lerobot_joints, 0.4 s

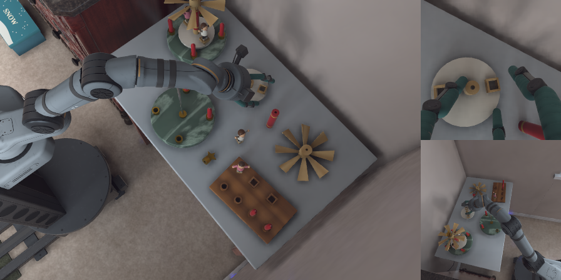R joints 21 15 42 62 10 49 53, 753 -366 45, 61 -14 -78, 70 -36 62, 81. Torso joints 510. Camera 323 -652 1051, 20 23 -95, 77 -63 0
{"j1.pos": 21.2, "j2.pos": 15.2, "j3.pos": 41.9, "j4.pos": 62.1, "j5.pos": 9.6, "j6.pos": 48.6, "j7.pos": 52.5, "grip.pos": 64, "t1.pos": 509.9}

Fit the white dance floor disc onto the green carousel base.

{"j1.pos": 23.6, "j2.pos": 13.3, "j3.pos": 34.4, "j4.pos": 58.5, "j5.pos": 4.0, "j6.pos": 62.3, "j7.pos": 49.8, "grip.pos": 60, "t1.pos": 510.0}
